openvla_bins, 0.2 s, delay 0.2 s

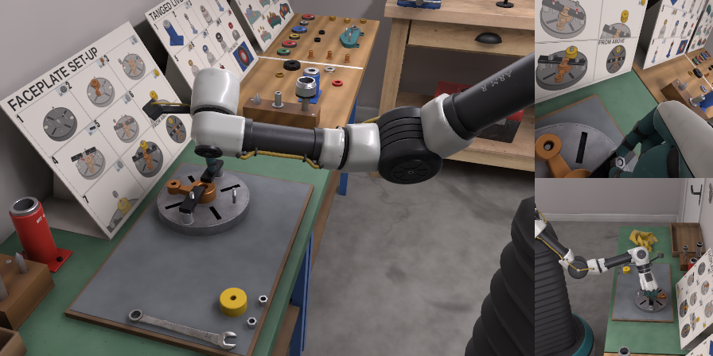R -112 -32 973, 0 81 59, -16 -58 80, 4, tips 14 34 124, 16 61 126, 7 44 64, -9 40 58, -22 40 53. Base. Camera 633, 0 -81 -58

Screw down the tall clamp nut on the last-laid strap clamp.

128 128 129 127 63 80 25 128 128 128 127 129 128 128 128 131 127 128 131 127 128 130 128 128 128
